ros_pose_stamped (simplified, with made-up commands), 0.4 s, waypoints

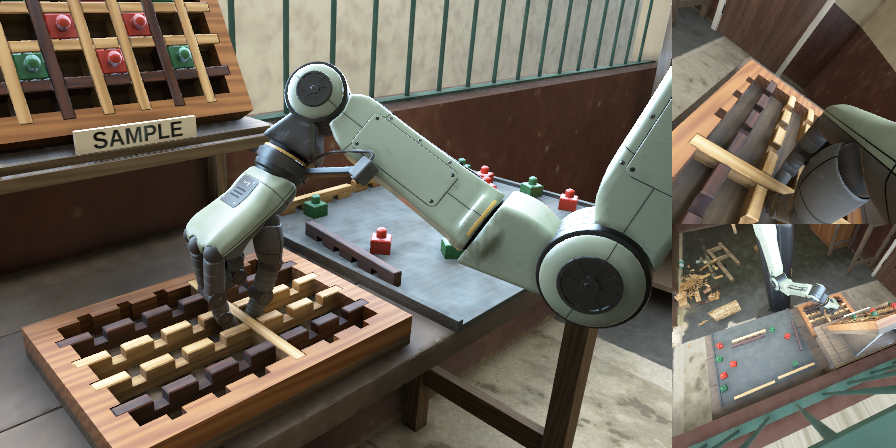R 270 447 41, 1 0 -100, -48 88 -1, 3, tips 19 40 149, 22 70 150, 8 54 77, -13 52 68. Base. Camera -332 433 393, 92 -14 -37, -15 -99 3
pose: {position: {x: 0.2695, y: 0.4469, z: 0.0411}, orientation: {x: -0.249, y: 0.968, z: -0.001, w: 0.004}}
gripper: {position: 0.0034}
thumb: {thumb_x: 0.0190, thumb_y: 0.0395, thumb_z: 0.1486}
index: {index_x: 0.0216, index_y: 0.0704, index_z: 0.1502}
middle: {middle_x: 0.0081, middle_y: 0.0536, middle_z: 0.0765}
ring: {ring_x: -0.0133, ring_y: 0.0516, ring_z: 0.0680}
base: {forward: 0.0000, left: 0.0000, turn_left: 0.000}

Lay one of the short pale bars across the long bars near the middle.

pose: {position: {x: 0.2726, y: 0.4429, z: 0.0625}, orientation: {x: -0.243, y: 0.970, z: -0.002, w: 0.004}}
gripper: {position: 0.0144}
thumb: {thumb_x: 0.0199, thumb_y: 0.0313, thumb_z: 0.1486}
index: {index_x: 0.0205, index_y: 0.0796, index_z: 0.1502}
middle: {middle_x: 0.0081, middle_y: 0.0521, middle_z: 0.0800}
ring: {ring_x: -0.0133, ring_y: 0.0501, ring_z: 0.0730}
